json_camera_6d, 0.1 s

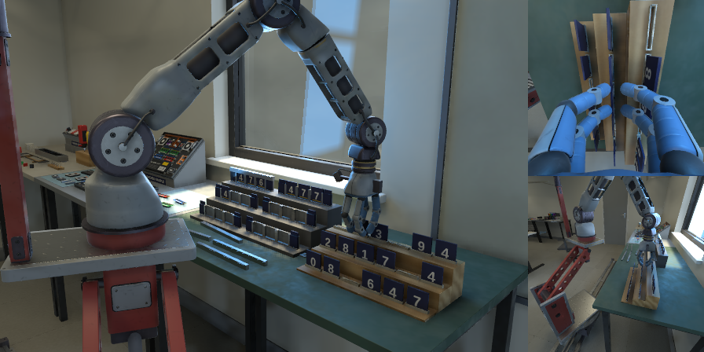R 248 134 1176, 0 97 23, 72 -15 67, 13, tips 18 -15 147, 18 14 146, -18 14 147, -18 -14 146. Base. Camera 516, 0 -98 -22
{"arm": {"position": [0.248, 0.134, 1.176], "rotation": [-0.689, -0.167, 0.705, 0.724, -0.153, 0.672], "gripper": 0.013, "thumb": [0.018, -0.015, 0.147], "index": [0.018, 0.014, 0.146], "middle": [-0.018, 0.014, 0.147], "ring": [-0.018, -0.014, 0.146]}, "base": [0.000, 0.000, 0.000]}

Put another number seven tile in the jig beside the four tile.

{"arm": {"position": [0.282, 0.150, 1.135], "rotation": [-0.689, -0.160, 0.707, 0.725, -0.152, 0.672], "gripper": 0.013, "thumb": [0.018, -0.015, 0.147], "index": [0.018, 0.015, 0.146], "middle": [-0.018, 0.015, 0.146], "ring": [-0.018, -0.015, 0.146]}, "base": [0.000, 0.000, 0.000]}
